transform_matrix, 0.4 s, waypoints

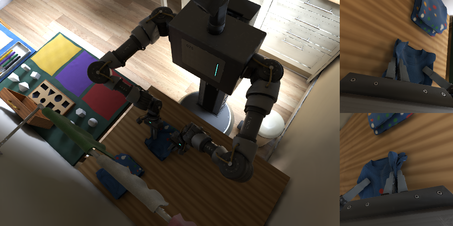R 480 -64 828, 53 30 -79, -1 -93 -36, 8. L 482 59 828, 53 -31 -79, -1 -93 36, 7. Base. Camera 618 267 1949, -25 -28 -93, -60 79 -8
right matrix: 0.847 -0.011 0.531 0.480 -0.198 -0.934 0.296 -0.064 0.493 -0.356 -0.794 0.828; gripper: 0.008
left matrix: 0.845 -0.006 0.534 0.482 0.188 -0.933 -0.308 0.059 0.500 0.361 -0.787 0.828; gripper: 0.007
base: 0.000 0.000 0.000

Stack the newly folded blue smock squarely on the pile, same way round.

right matrix: 0.847 -0.012 0.531 0.550 -0.199 -0.934 0.296 -0.109 0.493 -0.356 -0.794 0.921; gripper: 0.007
left matrix: 0.845 -0.006 0.534 0.554 0.188 -0.933 -0.307 0.015 0.500 0.360 -0.788 0.922
